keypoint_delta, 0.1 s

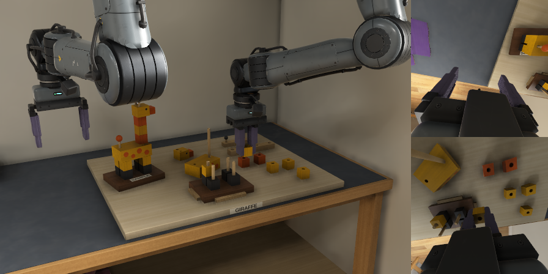R 99 417 1103, 0 100 0, 92 0 39, 24. L -336 322 954, 0 100 0, 90 0 44, 94. Base. Camera 522, -1 33 95, 100 2 0

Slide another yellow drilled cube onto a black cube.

R464472471510500502493500496 L500500500 B500500500
